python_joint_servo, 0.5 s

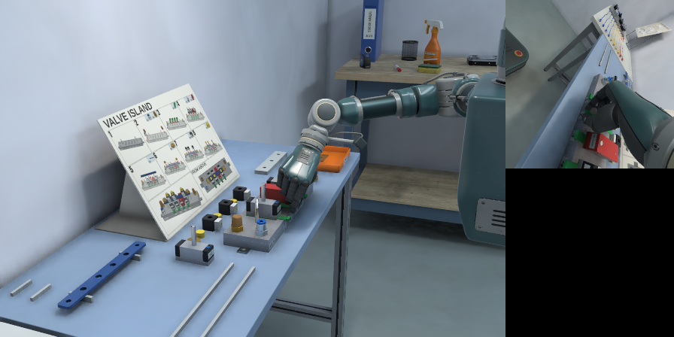R joints 64 70 -74 104 111 -56 -78, 485 -215 43, 25 3 -97, -9 100 1, 0, tips 16 36 124, 16 58 125, 6 44 66, -10 42 59, -22 41 54. Torso joints 631. Base. Camera 51 859 556, 42 -84 -34, -89 -45 -1
arm.servo_j([1.113, 1.227, -1.298, 1.819, 1.939, -0.982, -1.365])
arm.gripper.move(0.000)
arm.move_thumb(0.016, 0.036, 0.124)
arm.move_index(0.016, 0.058, 0.125)
arm.move_middle(0.006, 0.044, 0.066)
arm.move_ring(-0.010, 0.042, 0.059)
arm.move_little(-0.022, 0.041, 0.054)
torso.move(0.631)
base.move(0.000, 0.000, 0.000)

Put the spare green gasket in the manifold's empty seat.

arm.servo_j([1.110, 1.227, -1.298, 1.819, 1.938, -0.978, -1.366])
arm.gripper.move(0.006)
arm.move_thumb(0.016, 0.031, 0.124)
arm.move_index(0.016, 0.063, 0.125)
arm.move_middle(0.006, 0.044, 0.067)
arm.move_ring(-0.010, 0.041, 0.060)
arm.move_little(-0.021, 0.040, 0.054)
